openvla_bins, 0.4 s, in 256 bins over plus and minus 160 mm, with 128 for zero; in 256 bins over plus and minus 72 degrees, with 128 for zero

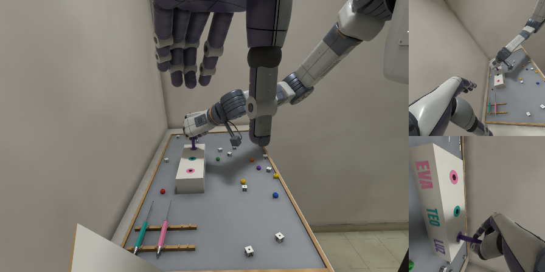R -42 6 746, -18 33 93, -96 17 -24, 0, tips 16 35 125, 16 57 125, 6 44 66, -10 42 59, -22 40 53. L 18 -37 199, -4 80 60, 41 56 -72, 96, tips 15 12 123, 21 -106 124, 4 -106 125, -13 -107 122, -28 -104 102. Base. Camera 408, -7 -92 -39

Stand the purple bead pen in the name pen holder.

128 131 129 128 128 128 0 128 128 128 128 128 128 128 128 128 128 128 128 128 128 128 128 128 128 128 128 128 255 128 128 128 128 128 128 128 128 128 128 128 128 128 128 128 128 128 128
